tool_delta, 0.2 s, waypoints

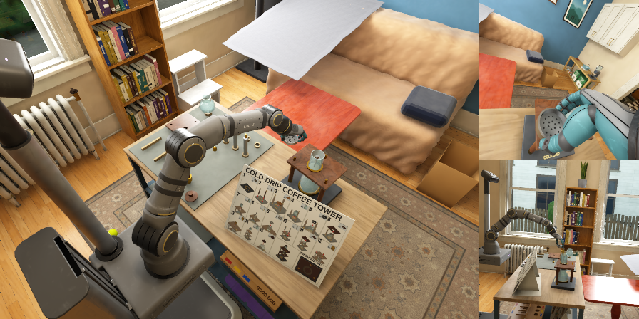R 194 771 780, -3 96 29, 100 1 8, 50, tips 12 6 105, 18 68 105, 3 68 105. Base. Camera 1063, -1 75 66, 100 1 0

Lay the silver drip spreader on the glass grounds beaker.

R470557480500501500485t501507500i500496500m500498500 B501500500
